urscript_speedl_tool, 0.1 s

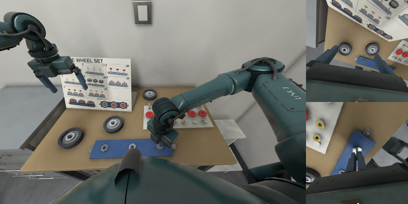R 32 433 190, -1 100 0, 72 0 -69, 7. L -349 259 344, 0 100 0, 99 0 17, 110. Base. Head -10 45. Camera 486, 0 70 71, 100 0 0

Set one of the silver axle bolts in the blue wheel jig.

speedl(in_tool([-0.001, 0.000, 0.005, 0.00, 0.00, -0.04]), a=5) # right
rq_move(255) # right
speedl(in_tool([0.000, 0.000, 0.000, 0.00, 0.00, 0.00]), a=5) # left
rq_move(0) # left
set_base([0.000, 0.000, 0.00])
set_head([0.00, 0.00])
